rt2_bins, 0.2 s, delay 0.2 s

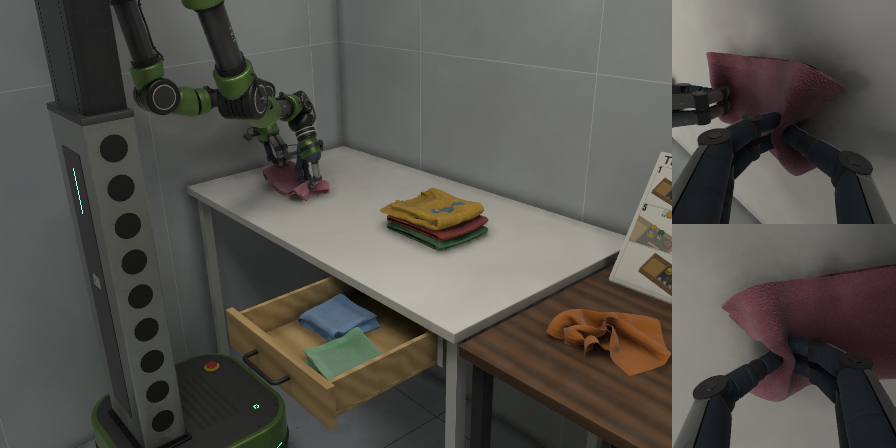R 494 16 815, 6 17 -98, 7 98 17, 4, tips 0 -9 142, 12 12 145, -12 12 145. L 495 169 844, 4 -56 -83, 5 83 -56, 1, tips 0 7 142, 12 -11 146, -12 -11 146. Base. Camera -599 -1566 1479, 55 74 -38, 79 -61 -5

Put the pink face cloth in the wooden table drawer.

0 124 122 140 142 125 131 255 128 129 127 128 128 128 128 128 128 124 123 138 130 128 131 255 128 128 128 128 128 128 128 128 128 128 128 128
